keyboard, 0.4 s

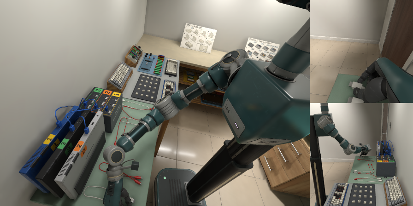R 5 700 123, 51 83 -22, -35 -4 -94, 3, tips 16 33 125, 16 59 126, 6 43 74, -10 40 66, -21 39 59. Base. Camera 716, 11 68 73, 99 -16 0

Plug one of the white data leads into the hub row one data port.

> a1 r17 w1 x3 thumb 2 9 -4 index 1 -8 -4 middle 0 0 -5 ring 0 0 -4 little 0 1 -4
